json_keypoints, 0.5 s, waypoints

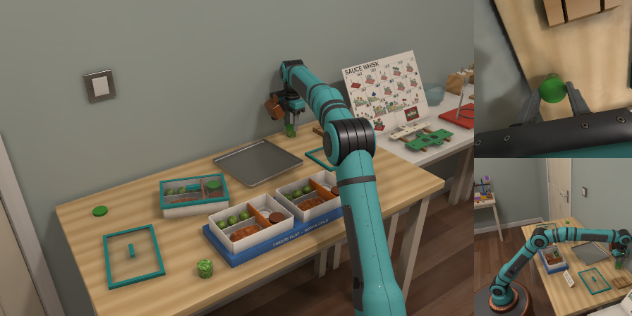R 915 -354 45, 0 0 -100, -100 4 0, 44. Base. Camera -297 609 812, 74 -43 -51, -52 -85 -4
{"arm": {"points": [915.3, -353.7, 165.2, 947.4, -355.0, 45.2, 883.1, -352.8, 45.2]}, "base": [0.0, 0.0, 0.000]}

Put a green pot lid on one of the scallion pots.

{"arm": {"points": [914.0, -353.3, 142.4, 941.4, -354.6, 22.5, 887.0, -352.6, 22.4]}, "base": [-0.1, 0.2, 0.000]}
